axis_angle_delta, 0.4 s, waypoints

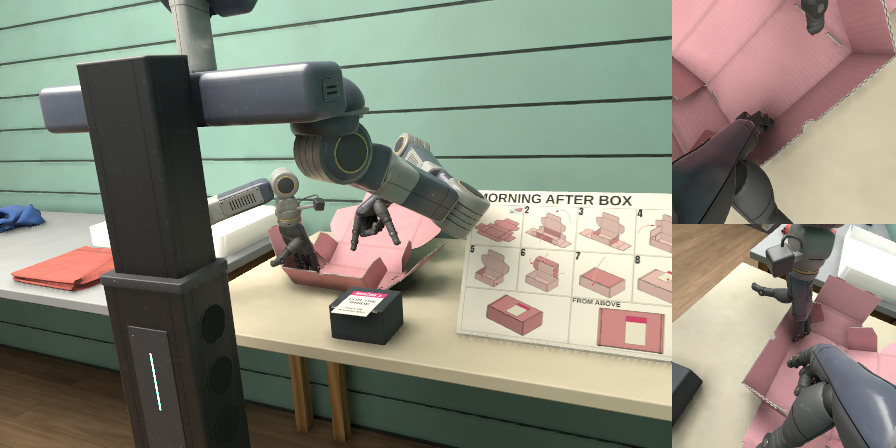R 462 -108 128, -33 -17 -93, 5 98 -20, 72, tips 15 -12 123, 15 105 124, 6 44 74, -10 40 66, -21 39 60. L 393 86 49, -55 10 -83, -81 16 56, 96, tips 15 36 106, 21 -130 107, 4 -131 108, -12 -131 105, -31 -125 84. Base. Camera -767 -640 532, 86 44 -25, 43 -90 -8

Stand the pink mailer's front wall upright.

right position: 0.0 0.0 0.0; gripper: 7.2; thumb: 0.0 0.0 0.0; index: 0.0 0.0 0.0; middle: 0.0 0.0 0.0; ring: 0.0 0.0 0.1; little: -0.1 0.0 0.1
left position: -2.6 1.7 0.0; rotation: 0.72 0.52 0.45 0.2; thumb: -0.1 0.0 0.0; index: -0.1 0.0 0.0; middle: 0.0 0.0 0.0; ring: 0.0 0.0 -0.1; little: 0.0 0.0 0.0
base: 0.0 0.0 0.0
